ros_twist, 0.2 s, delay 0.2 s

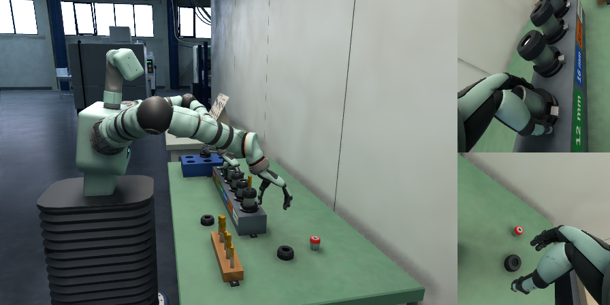R 560 -428 163, -7 2 -100, 93 -37 -8, 65, tips 12 1 105, 20 77 106, 5 78 106. L 526 13 88, 0 1 -100, -71 70 0, 55, tips 12 -7 105, 20 -74 105, 6 -75 105. Camera 239 -1313 576, 19 95 -26, 98 -20 1

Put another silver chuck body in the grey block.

right_twist: {linear: {x: -0.217, y: -0.161, z: -0.053}, angular: {x: 0.01, y: -0.14, z: 0.78}}
right_gripper: {position: 0.065}
right_thumb: {thumb_x: 0.000, thumb_y: 0.000, thumb_z: 0.000}
right_index: {index_x: 0.000, index_y: 0.000, index_z: 0.000}
right_middle: {middle_x: 0.000, middle_y: 0.000, middle_z: 0.000}
left_twist: {linear: {x: 0.000, y: 0.000, z: 0.000}, angular: {x: 0.00, y: 0.00, z: 0.00}}
left_gripper: {position: 0.040}
left_thumb: {thumb_x: 0.000, thumb_y: 0.000, thumb_z: 0.000}
left_index: {index_x: 0.000, index_y: 0.000, index_z: 0.000}
left_middle: {middle_x: 0.000, middle_y: 0.000, middle_z: 0.000}
